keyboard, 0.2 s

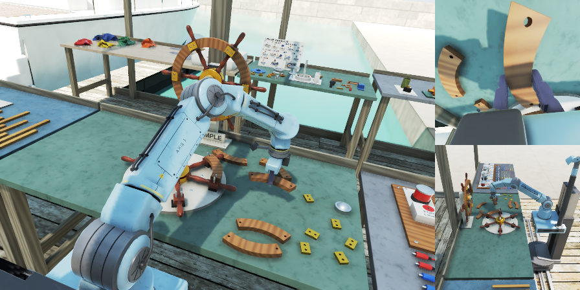R 246 578 863, 0 100 0, -38 0 -92, 35. Base. Camera 651, 4 48 88, 100 -8 0

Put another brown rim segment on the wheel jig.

> a37 r25 w26 x35
